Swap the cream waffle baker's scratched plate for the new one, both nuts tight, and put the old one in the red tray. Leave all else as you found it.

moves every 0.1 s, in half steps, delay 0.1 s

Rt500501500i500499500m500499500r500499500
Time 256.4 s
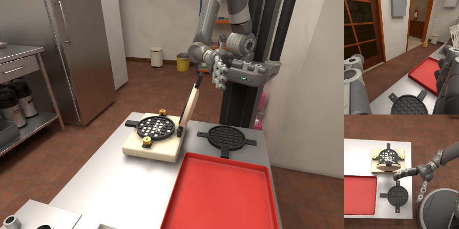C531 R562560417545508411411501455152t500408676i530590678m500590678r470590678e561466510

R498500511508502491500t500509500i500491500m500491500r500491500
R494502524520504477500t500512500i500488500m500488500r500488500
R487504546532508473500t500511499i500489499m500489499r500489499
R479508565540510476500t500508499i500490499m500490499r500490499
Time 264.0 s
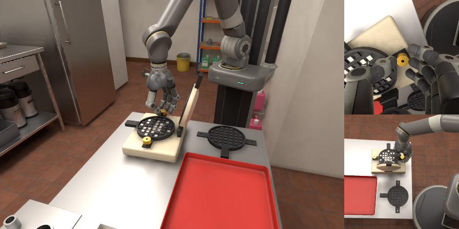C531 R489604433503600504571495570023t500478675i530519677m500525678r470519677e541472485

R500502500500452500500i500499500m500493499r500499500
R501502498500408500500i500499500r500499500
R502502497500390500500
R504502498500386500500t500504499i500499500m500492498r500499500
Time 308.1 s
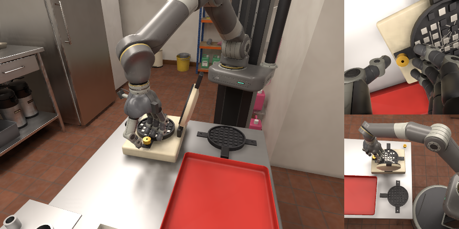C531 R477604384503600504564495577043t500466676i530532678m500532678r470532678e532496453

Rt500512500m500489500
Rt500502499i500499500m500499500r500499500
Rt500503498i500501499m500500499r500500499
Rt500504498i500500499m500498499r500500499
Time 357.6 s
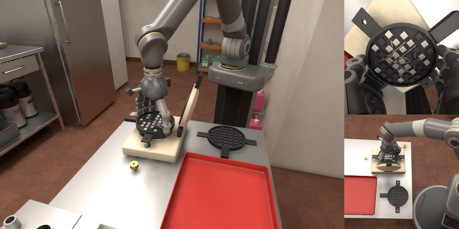C531 R483598408500600500448500585143t500417677i530578679m500583678r470577679e543478467

R484454442
R480454418
R486462398
R495474387
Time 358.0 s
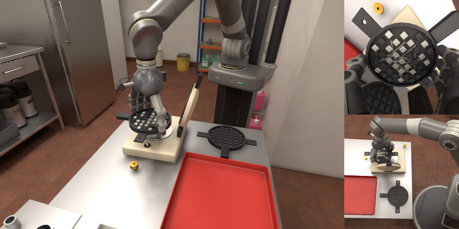C531 R480590391500600501448499585143t500417677i530578679m500583678r470577679e541484459

R510492381
R524510382
R539522386
R551524393
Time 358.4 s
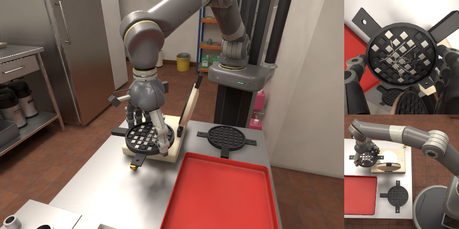C531 R487592362501600502448499585143t500417677i530578679m500583678r470577679e540501443

R570520405
R587512418
R602502435e541510474
R611496450e546494483
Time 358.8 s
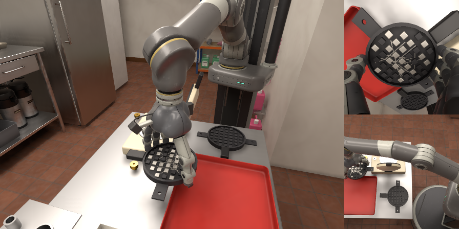C531 R507596345500600501448499585143t500417677i530578679m500583678r470577679e547510433

R615490463e554480489
R617490470e556478493
R603492476e549484493
R583498481e541490494
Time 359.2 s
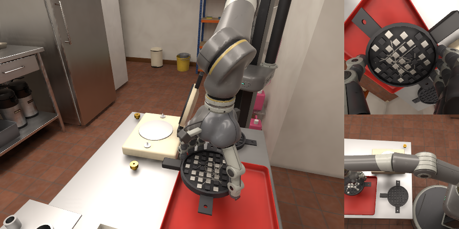C531 R529595340500600501448499585143t500417677i530578679m500583678r470577679e559506431

R555506488e525498494
R531516493e512504494
R511512499e502502497
Rt500539504i500481502m500474504
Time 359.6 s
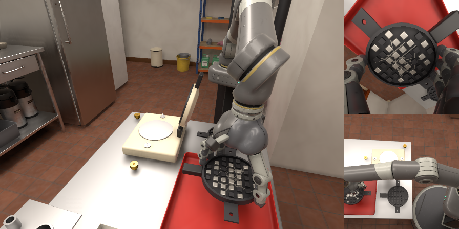C531 R538598338500600501448499585143t500417677i530578679m500583678r470577679e563506430

hold
hold
R499516502
R498536503
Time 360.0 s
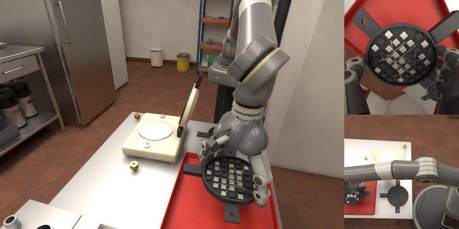C531 R538601338500600501447499585143t500417677i530577679m500583678r470577679e563507430

R498550503502498501500
R499554502500498503500
R500552503
R500544503
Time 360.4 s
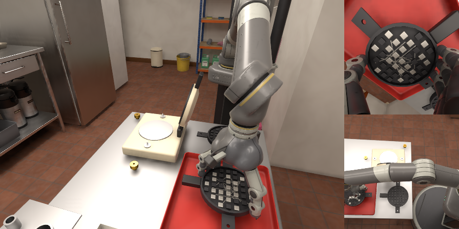C531 R537613338499600501447498585143t500417677i530577679m500583678r470577679e562511428

R500534503
R500524500
R500512500
R500510500t500529504i500486502m500481504r500487502
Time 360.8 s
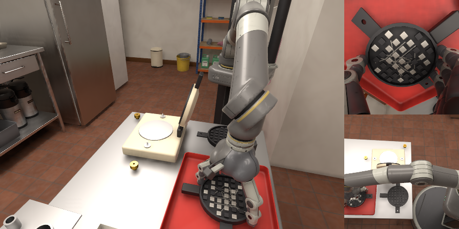C531 R537618338499600501447499585143t500417677i530577679m500583678r470577679e562513427

Rt500510503i500495501m500494502r500496501
Rt500499500i500501500m500501500r500501500
Rt500498500i500502500m500502500r500502500
R500500503t500497500i500503500m500503500r500503500
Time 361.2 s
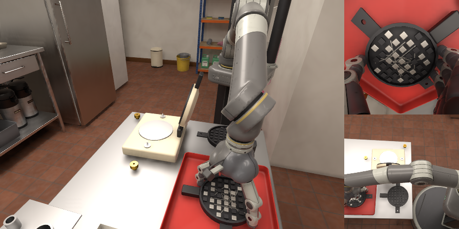C531 R537619338499600500447499585148t500414676i530579678m500585678r470579679e562513427

Rt500497500i500504500m500504500r500504500
Rt500493500i500509500m500505500r500509500
Ri500509500r500509500
R500500500t500497500
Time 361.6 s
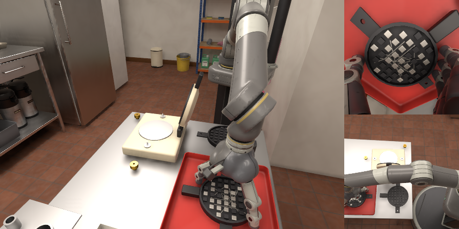C531 R537619338499600501447499585152t500406676i530589678m500591677r470588679e562513427

Rr500502500
Rt500501500m500499501
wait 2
R500490500
R500478500
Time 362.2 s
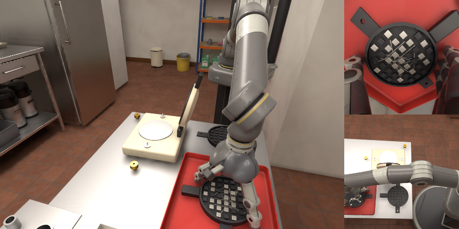C531 R537618338499600501447499585152t500407676i530591678m500590678r470590679e562513427

R500464500
R500456503498496499500
R504458518493478502500
R507466536489462504500
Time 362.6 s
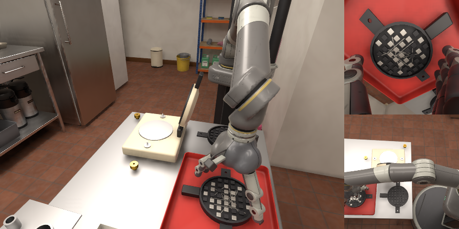C531 R538609341498600497437501578152t500407676i530591678m500590678r470590679e563506430

R513472551485462506500
R514482560481468508500
R518486565481470508500
R519484573481466511500
